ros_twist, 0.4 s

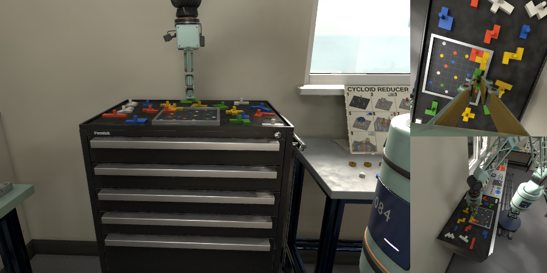R 564 -591 78, -2 0 -100, 13 -99 0, 11. Base. Camera 454 425 232, 5 -95 -31, -100 -5 0

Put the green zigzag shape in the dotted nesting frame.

twist: {linear: {x: 0.028, y: 0.014, z: -0.007}, angular: {x: -0.01, y: 0.00, z: 0.19}}
gripper: {position: 0.000}
cmd_vel: {linear: {x: 0.000, y: 0.000}, angular: {z: 0.000}}
